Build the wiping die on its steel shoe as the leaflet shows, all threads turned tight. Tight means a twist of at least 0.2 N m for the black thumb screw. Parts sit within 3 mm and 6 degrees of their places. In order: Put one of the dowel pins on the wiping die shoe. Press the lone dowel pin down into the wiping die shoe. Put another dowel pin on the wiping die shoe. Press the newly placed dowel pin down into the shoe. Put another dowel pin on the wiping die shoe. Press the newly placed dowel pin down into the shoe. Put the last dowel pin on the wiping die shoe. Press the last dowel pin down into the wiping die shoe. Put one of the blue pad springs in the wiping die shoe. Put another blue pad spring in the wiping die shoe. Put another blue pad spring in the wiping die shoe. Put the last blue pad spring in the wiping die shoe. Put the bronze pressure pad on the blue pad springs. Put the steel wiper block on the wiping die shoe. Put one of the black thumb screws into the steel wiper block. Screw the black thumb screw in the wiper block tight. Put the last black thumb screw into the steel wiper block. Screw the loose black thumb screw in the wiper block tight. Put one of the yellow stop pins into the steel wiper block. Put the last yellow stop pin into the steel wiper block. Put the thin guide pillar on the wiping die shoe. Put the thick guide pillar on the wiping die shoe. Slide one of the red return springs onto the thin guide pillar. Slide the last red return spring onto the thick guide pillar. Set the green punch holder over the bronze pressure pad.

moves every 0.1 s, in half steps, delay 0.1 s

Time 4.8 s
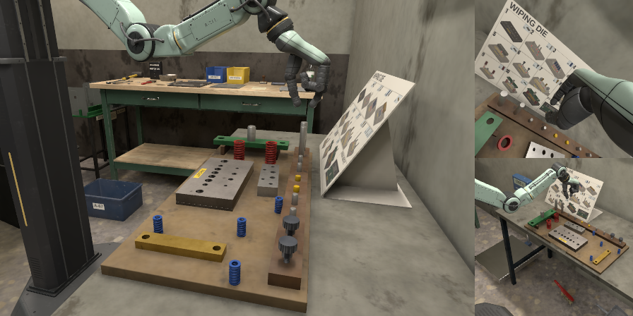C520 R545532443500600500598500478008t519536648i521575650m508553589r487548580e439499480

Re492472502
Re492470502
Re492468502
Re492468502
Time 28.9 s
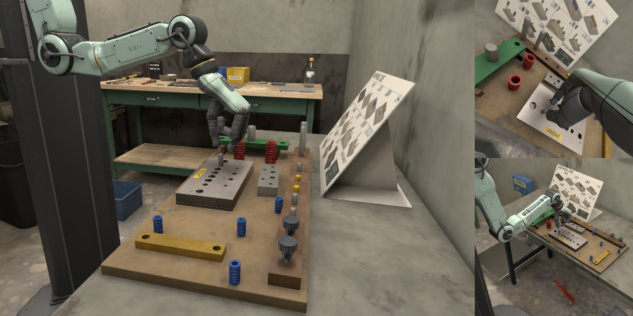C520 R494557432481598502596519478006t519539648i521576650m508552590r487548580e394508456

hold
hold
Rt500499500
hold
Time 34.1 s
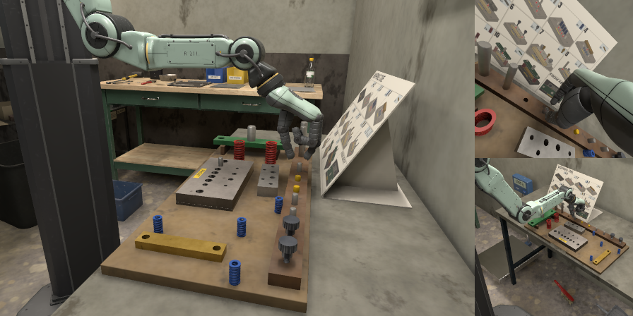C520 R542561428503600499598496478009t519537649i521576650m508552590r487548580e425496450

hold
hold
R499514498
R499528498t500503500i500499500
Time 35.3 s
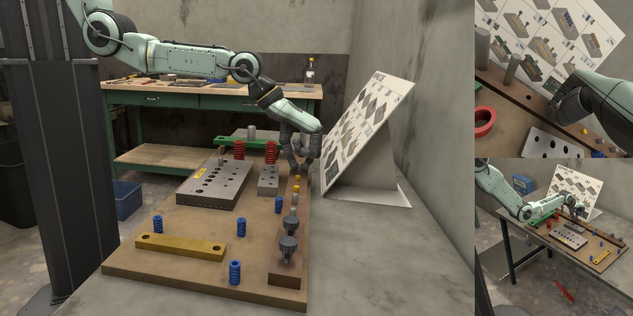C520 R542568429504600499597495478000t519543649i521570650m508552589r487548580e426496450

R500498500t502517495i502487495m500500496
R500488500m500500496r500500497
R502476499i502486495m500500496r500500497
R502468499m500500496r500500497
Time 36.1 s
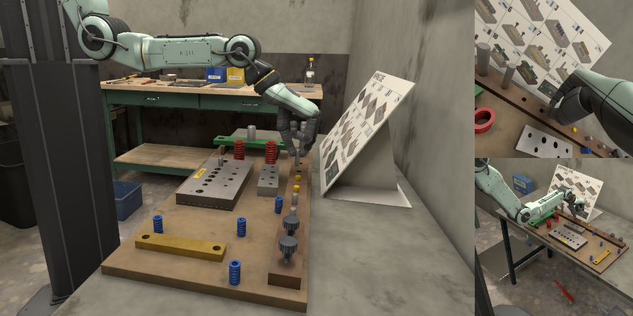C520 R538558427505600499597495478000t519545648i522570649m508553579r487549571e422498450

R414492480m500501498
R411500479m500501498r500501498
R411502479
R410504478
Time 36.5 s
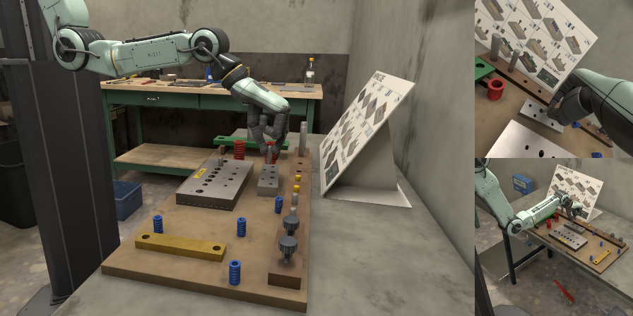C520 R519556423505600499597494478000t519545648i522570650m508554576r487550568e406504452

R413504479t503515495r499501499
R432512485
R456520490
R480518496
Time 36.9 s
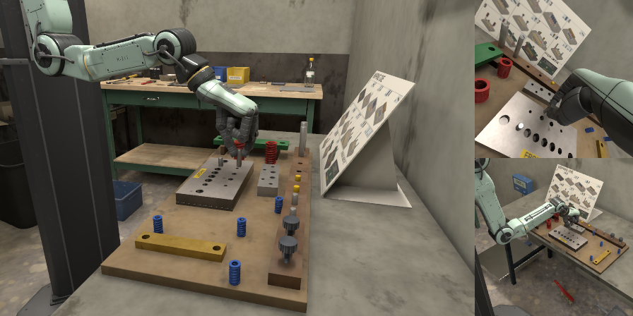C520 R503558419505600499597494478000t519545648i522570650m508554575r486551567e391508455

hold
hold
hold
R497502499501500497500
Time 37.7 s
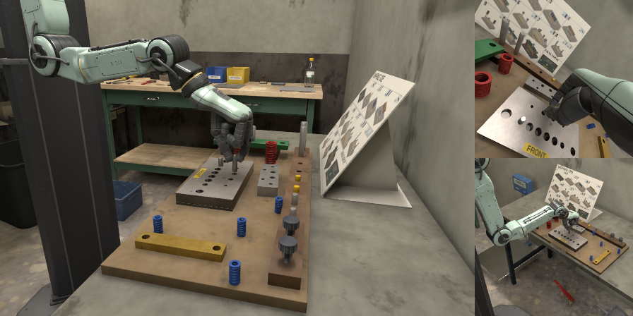C520 R501560419508600499597493478000t519545648i522570650m508554575r486551567e388508456

R497506499500500496500
R498508501
R500508500499500498500
R500510500
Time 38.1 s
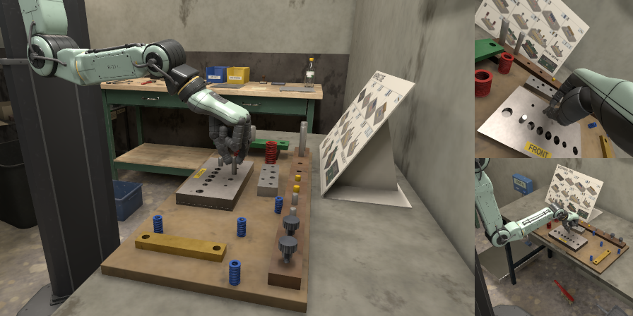C520 R501562419510599500597490478000t519545648i522570650m508554575r486551567e386509456

R500510500
R498510501
hold
R500508500
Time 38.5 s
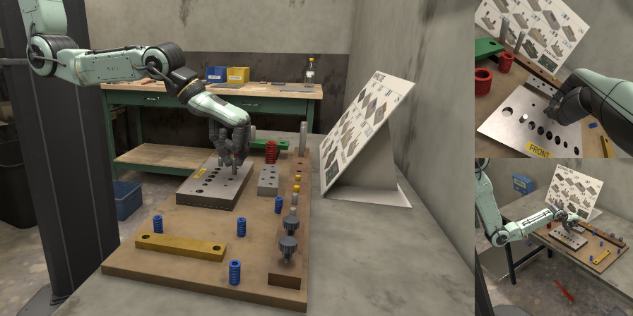C520 R501563419511599499597489478000t519545648i522570650m508554575r486551567e386509456

hold
hold
R500502500
Rt503511496i502488496
R500500500t501504499i501496499
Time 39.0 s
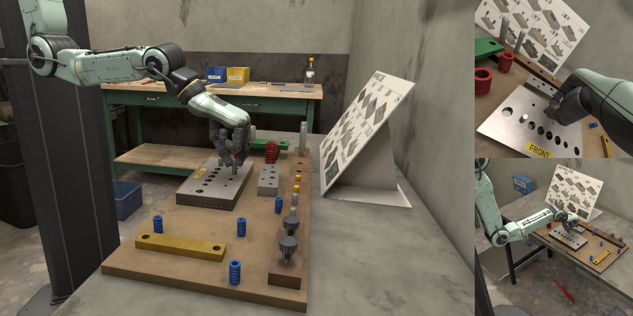C520 R501563419511599500597489478000t519545648i522570650m508554575r486551567e386509456

Rt500499500i500501500
hold
Ri500501500
Rt500499500i500501500
Rt500497500i499503500
Rt500496500i499503500
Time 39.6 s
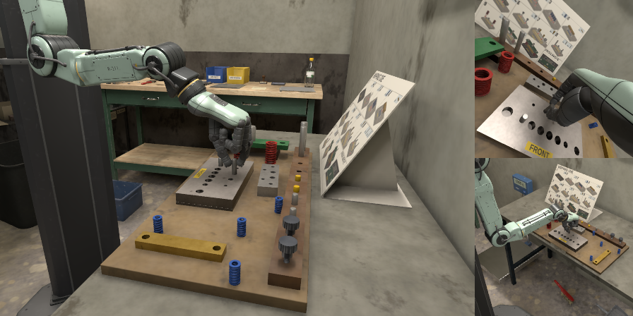C520 R501563419510599500597490478002t519543648i522573650m508554575r486551567e386509456

Rm500500501r500499501
Rt501496500m500499506r500498506
Rm500499505r500499507
Rm500499509r501500508
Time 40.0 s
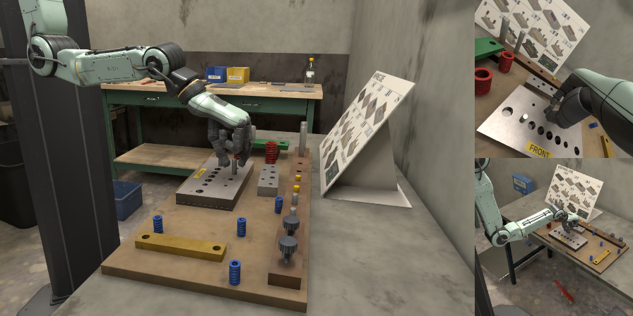C520 R501563419510599500597490478008t520538648i521576650m508553580r486550572e386509456

Rm500500505r501499507
Rm499501505
R500494500501500502500m499500503r500499503
R503472501501500511500m500500503
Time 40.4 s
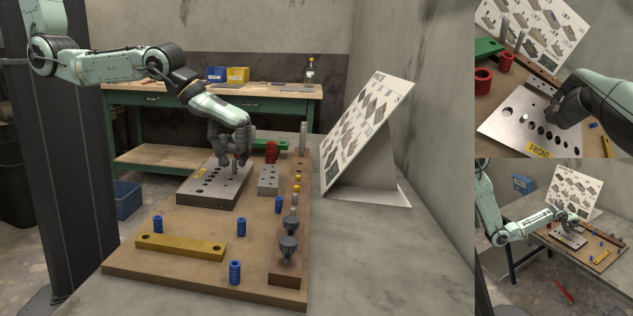C520 R501563419510599500597490478008t520537648i521576650m508553585r487549579e386509456

R511454499501500522500m500500503r500500501
R531470495504500527500
R547496492504500527500m500500502
R539508493504500527500
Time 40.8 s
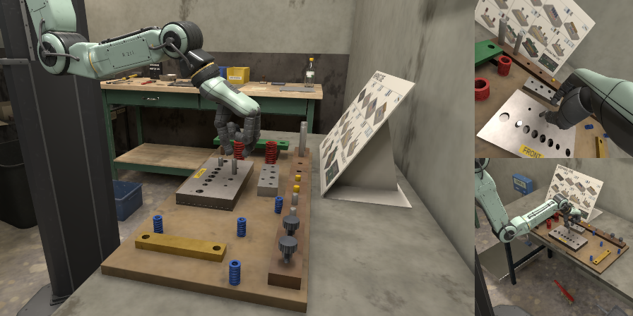C520 R504557418495600501597505478008t520537648i521576650m508553589r487549580e395507453

R517512499503500525500
R503516501500498515500
R498522501
R496528500
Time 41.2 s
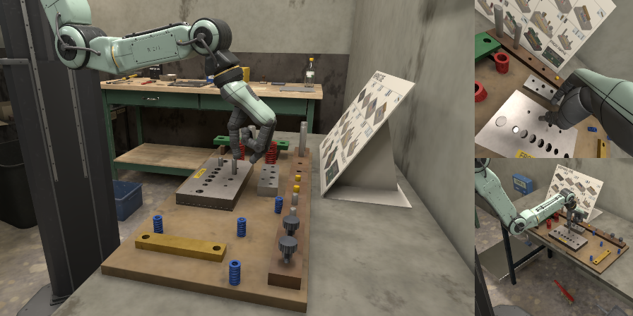C520 R508559418480598503596520478009t520537648i521576650m508552590r487549580e409503448

R496536500
R499540498t499502500
R497546499
R496538500
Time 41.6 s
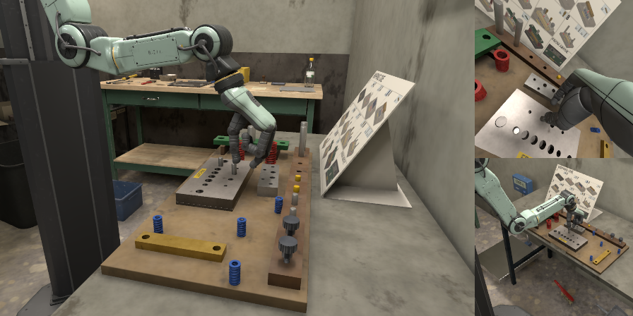C520 R509563418480598503595520478011t520534649i521576650m508552590r487549580e410502448

Rt498503500
Rt498505500
hold
R493528499
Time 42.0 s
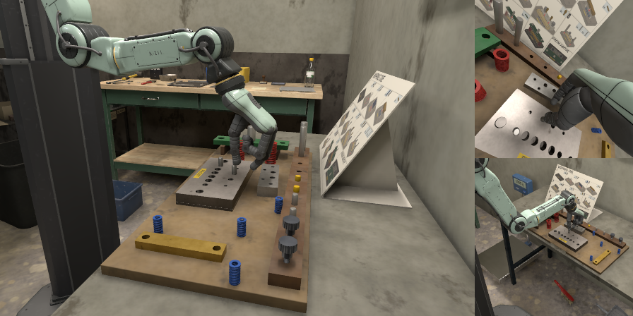C520 R509563418479598503595521478010t520535649i521576650m508552590r487549580e411502448

R491518500t499505500
R491508500
R495500498498500496500t498504500
R498492496498502496500
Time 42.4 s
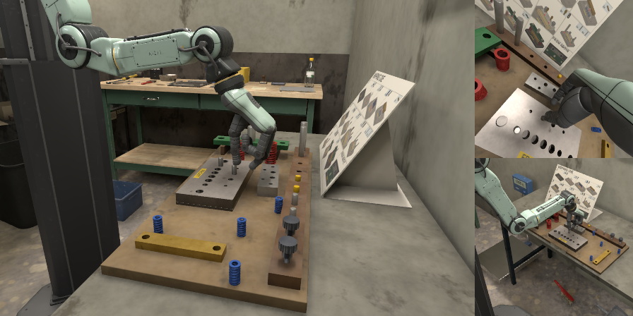C520 R508563418479598503595521478007t520538649i521576650m508552590r487549580e410503448

R509480482497510495500
R520474467498520490500t501498500
R532484454497528488500t501497500
R537498446497532488500
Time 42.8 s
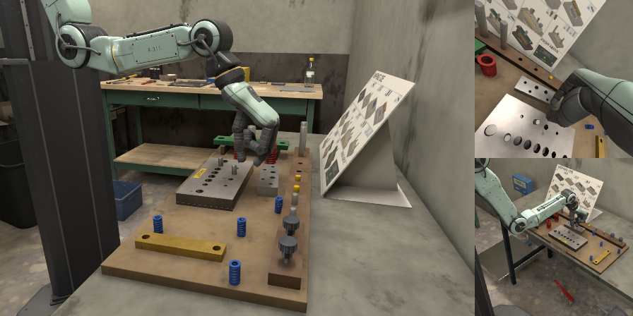C520 R511559413484599504593516468006t518539649i521575650m508552590r487549580e410503448

R539504442495534489500
R540504444495534489500
R540504444492534488500
R538504445492534488500
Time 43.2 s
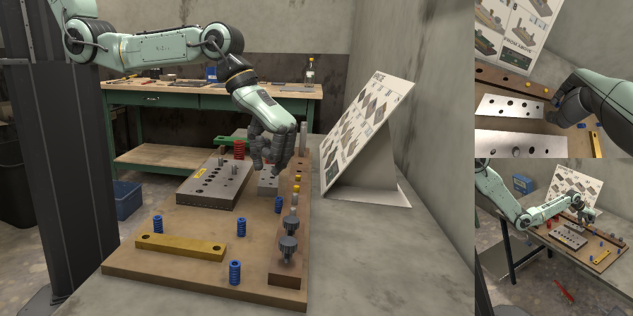C520 R521560398494600503581506442008t519537649i521576650m508552590r487549580e418499443

R539504447490534489500
R539504447490534489500
R534504455491528491500
R526502466493522494500
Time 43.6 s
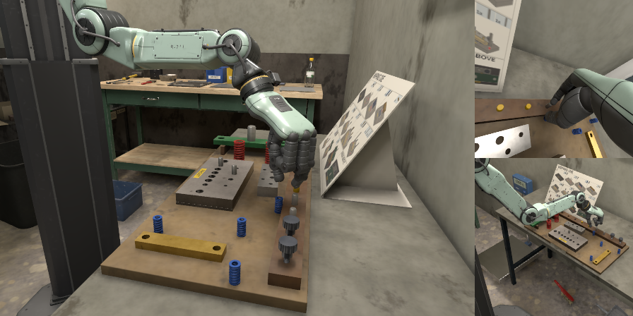C520 R529561388501600499566498425008t519537649i521576650m508552590r487549580e424495441

R514500483
R503500497497504499500
hold
R498500501
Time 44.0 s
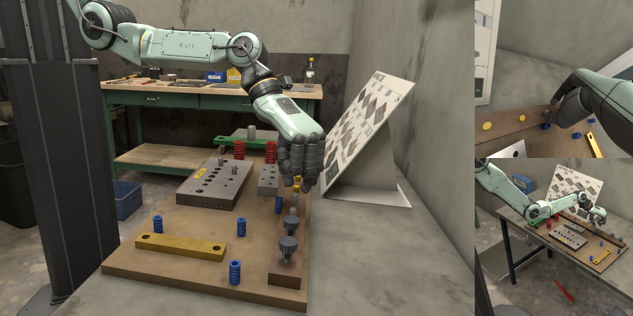C520 R532561385503600496560495420008t519537649i521576650m508552590r487549580e429492440

R499502498
R497514499
R496524502t501503500i500499500
R496530502t500507499i500496500
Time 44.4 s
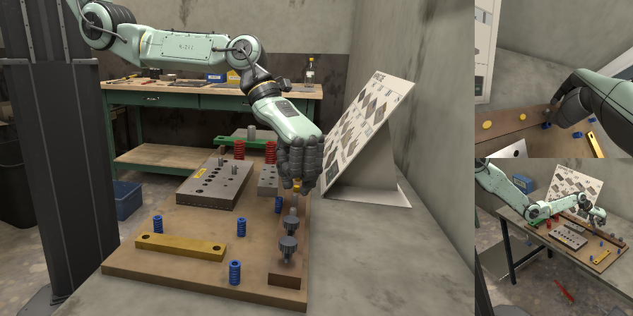C520 R531564385503600496560495420008t519537649i521575650m508552590r487549580e429492440

R498528501
R500518500t500505500i500495500
Ri500495500
Rt501504498i501494498m500500499r500500499
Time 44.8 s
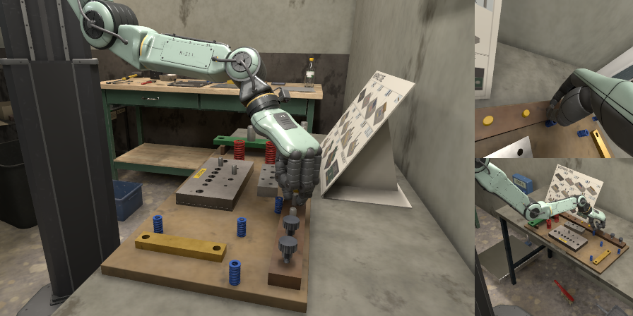C520 R531568385503600496560495420000t519543649i521571650m508552590r487549580e430491439

Rt502512496i502489496m500499496r500500496
Rt502517494i502485494
Ri502486495m500500496r500500496
Rt502517494i502485494m500500496r500500497
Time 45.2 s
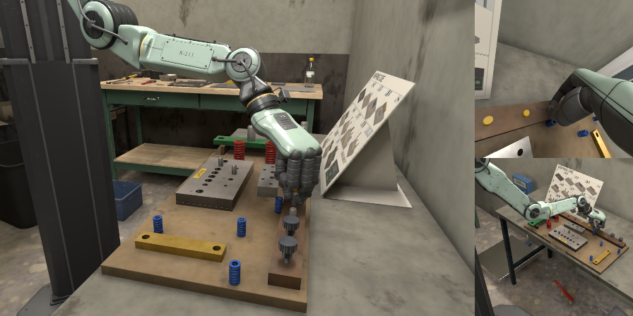C520 R531568385503600496560495420000t519544648i522569650m508552586r487549576e430491439

R498488501m500500496r500500497
R498476501m500500496r500500497
R500468500t503516495m500500496r500501497
R499462503500498500500
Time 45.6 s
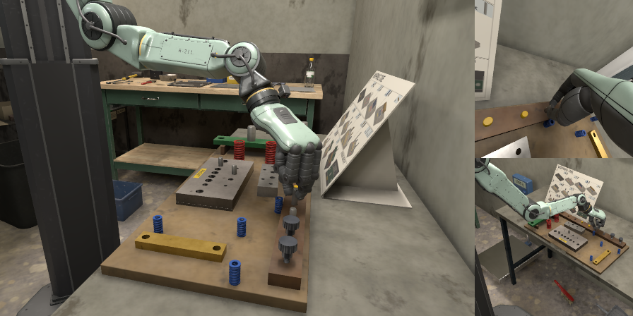C520 R531565385503600496560495420000t518545648i522569649m508552581r487549572e429492440

R484458514500492500500m500500496r500501497
R466456527500484500500
R448472540500476500500
R435490550500470500500m500501498r500501498
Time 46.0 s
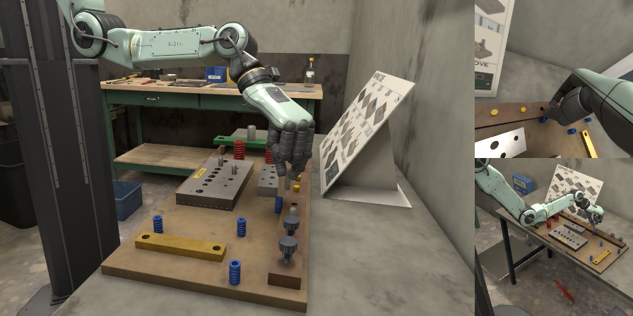C520 R524555390504600496569495428000t518545648i522569649m508552577r487550569e418499444

R429502557500466500500
R429504557502466499500
R431506556503466501500
R433508555501466502500
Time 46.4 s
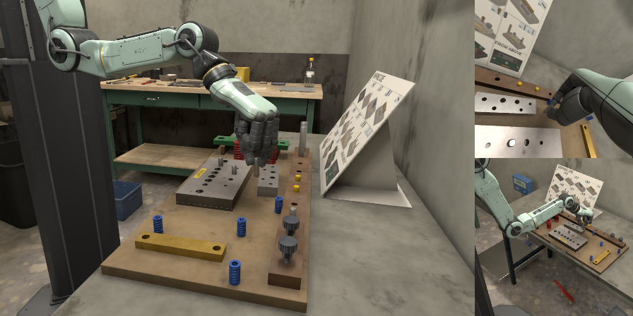C520 R509556403505600497585494448000t518545648i522569649m508553576r487551567e399506451

R444516546501474502500
R460524532503482501500
R479520516503488501500
R494508505
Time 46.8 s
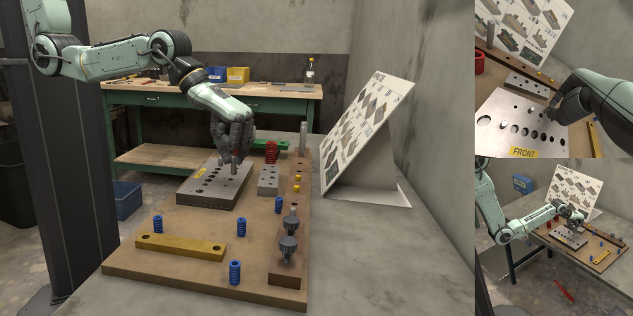C520 R500559410505600498592495461000t518545648i522569649m508553576r487551567e390508454

R500500500500500500500
R500500500
hold
R497504499503500501500t504516494m500501500r500501500
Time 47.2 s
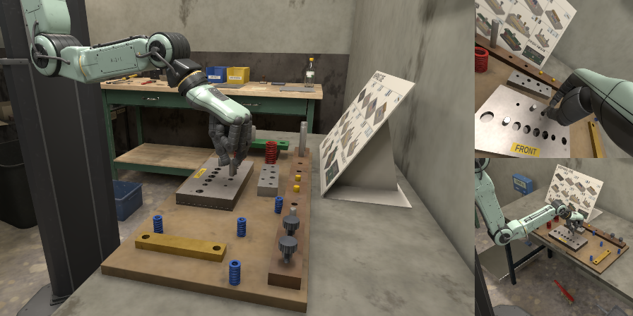C520 R500559410505600498592495461000t518545648i522569649m508553576r487551567e389508455

R497510499504500500500
R497514499504500500500
R497514499
R500510500
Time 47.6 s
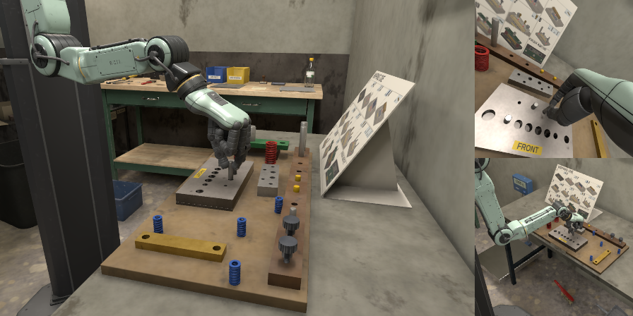C520 R499562410504600501592496461000t519545648i522569649m508554576r487552567e389508454

R500510500
hold
hold
hold
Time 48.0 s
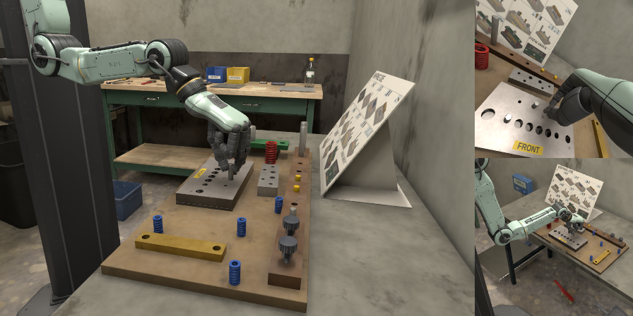C520 R499563410505600500592496461000t519545648i522569649m508554576r487552567e389508454

hold
R499502503t503512496i502489496
R499500503t501504499i501496499
Rt500499500i500501500
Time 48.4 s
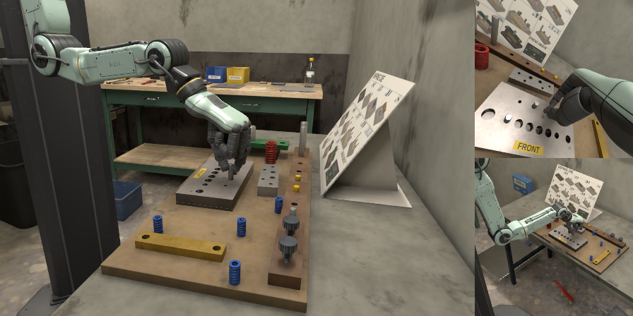C520 R499563410505600501592496461000t519545648i522570649m508554576r487552567e389508454

hold
Rt500499500
Ri500501500
Rt500497500i499502500
Rt500497500i499503500
hold
Rt501497500m500500502r500498504
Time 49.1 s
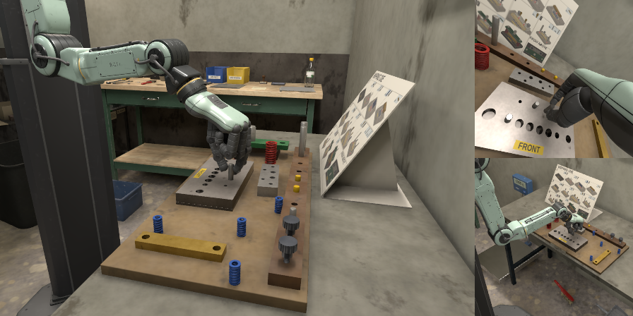C520 R499563410504600501592496461004t518541648i521573650m508554576r487552567e389508454

Rt501497500m500498508r500497507
Rm500499505r500497508
Ri500501500m500499508r500499507
Rm499501505r500500505
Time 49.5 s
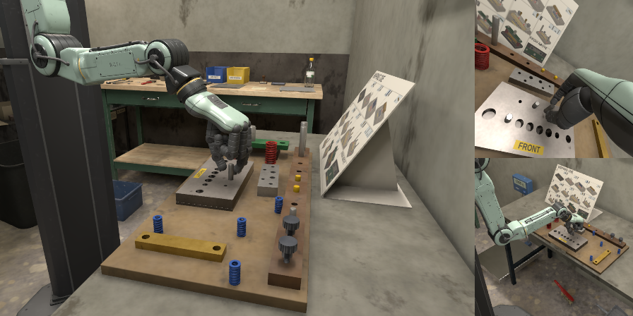C520 R499563410504600501592496461007t519538648i521575650m508553581r487549574e389508454

R500494500
R502474499502500508500t500499501m500500503r500500502
R507458497504500518500m500500502
R529472491505500520500m500500502
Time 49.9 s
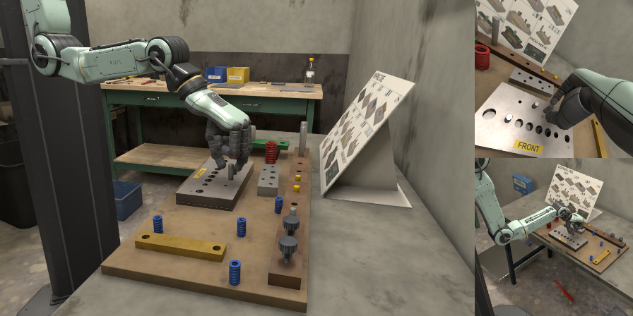C520 R499561410502600501592498461008t519537648i521576650m508553586r487549579e391508454

R544496486505500520500m500500502
R535506490506500522500
R515510495505500520500
R502516499
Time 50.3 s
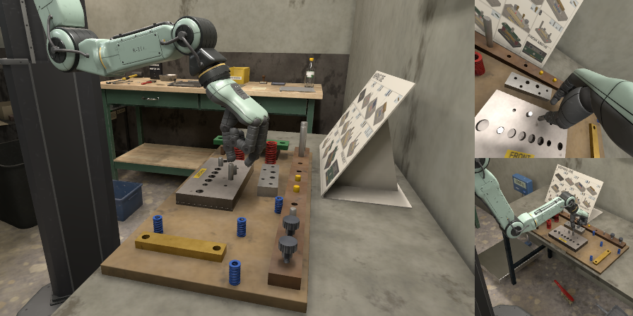C520 R505558408486599505591515462009t519537649i521576650m508553589r487549579e405504448

R498520501499500503500
R496528502
R498536501500500500500
R499538498
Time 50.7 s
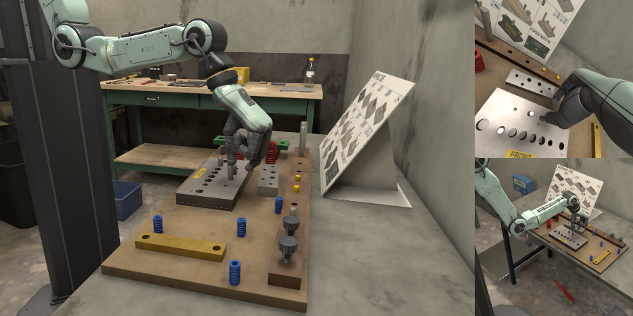C520 R505561409481598506590519462011t519535649i521576650m508553589r487549579e409503447

R497542499t501503499
R496530500
R490530502t501506499
Rt501506499
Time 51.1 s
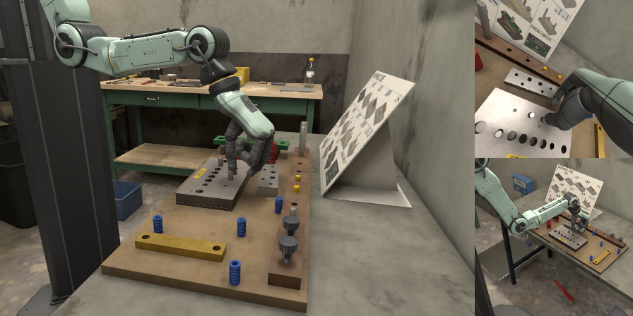C520 R506563408481598506590520462012t519533649i521576650m508553589r487549579e410502446

hold
R495528503t501506499
R495518503t501507499
R494506501
